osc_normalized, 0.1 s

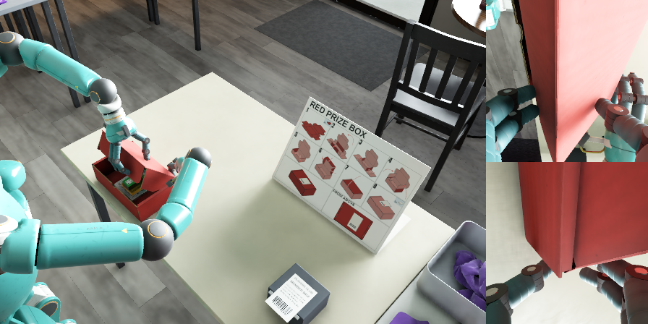R 581 -101 846, 9 56 -82, -11 83 55, 26, tips 0 -22 146, 12 21 147, -12 21 146. L 465 -48 957, 2 -37 -93, 100 3 1, 61, tips 0 39 145, 12 -40 146, -12 -38 147. Base. Camera 37 -922 1913, 50 49 -72, 71 -70 2

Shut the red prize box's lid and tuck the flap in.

[0.000, 0.000, 0.000, 0.000, 0.000, 0.000, 0.58, 0.000, 0.000, 0.000, 0.000, 0.000, 0.000, 0.000, 0.000, 0.000, -0.020, -0.003, -0.035, -0.006, -0.083, -0.001, 0.05, 0.000, 0.000, 0.006, 0.000, 0.000, 0.000, 0.000, 0.000, 0.000, 0.000, 0.000, 0.000]
